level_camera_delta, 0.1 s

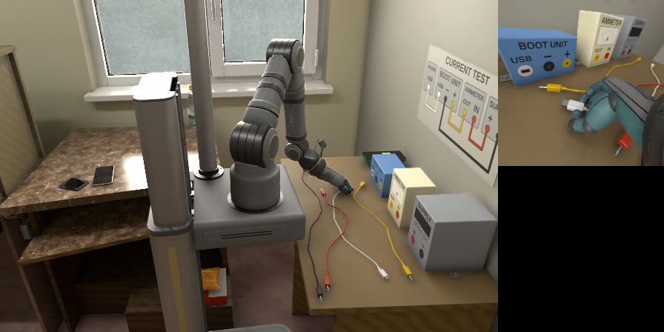R 295 694 1127, 49 81 32, 55 0 -84, 8, tips 15 24 90, 15 53 91, 5 36 63. Base. Camera 693, -1 47 88, 100 3 0

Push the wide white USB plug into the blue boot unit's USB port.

R500501500500500500497t500501500i500498500m499500500 B500500500
